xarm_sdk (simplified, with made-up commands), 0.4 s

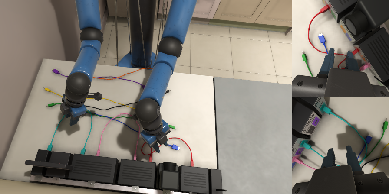R 637 -205 113, 29 -32 -90, -75 -66 0, 29. L 704 166 113, 30 30 -91, 71 -70 0, 29. Base. Camera 849 99 888, -41 -1 -91, -11 99 3
right.set_servo_cartesian([637.3, -204.8, 113.4, -179.8, -25.4, -48.6])
right.set_gripper_position(262)
left.set_servo_cartesian([703.9, 166.1, 113.2, 179.9, -25.0, 45.6])
left.set_gripper_position(262)
base.move(0.0, 0.0, 0.0)

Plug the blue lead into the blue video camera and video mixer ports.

right.set_servo_cartesian([598.7, -251.1, 84.2, -180.1, -25.1, -66.0])
left.set_servo_cartesian([691.7, 201.9, 84.6, 180.0, -25.0, 61.7])
base.move(-0.1, 0.0, 0.0)
